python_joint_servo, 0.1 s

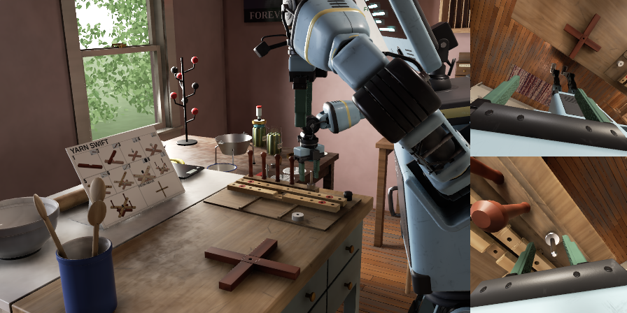R joints 101 84 -105 103 -93 78 -112, 362 -510 75, -1 -1 -100, -75 -67 1, 54. L joints 150 53 -96 105 131 -114 60, 307 272 465, 0 0 -100, 0 -100 0, 110. Torso joints 513. Base. Camera 212 1215 645, 24 -93 -27, -97 -24 -3
right.servo_j([1.762, 1.466, -1.833, 1.802, -1.622, 1.368, -1.958])
right.gripper.move(0.054)
left.servo_j([2.624, 0.917, -1.683, 1.840, 2.294, -1.984, 1.049])
left.gripper.move(0.110)
torso.move(0.513)
base.move(0.000, 0.000, 0.000)

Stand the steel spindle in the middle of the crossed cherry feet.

right.servo_j([1.759, 1.470, -1.835, 1.804, -1.625, 1.364, -1.959])
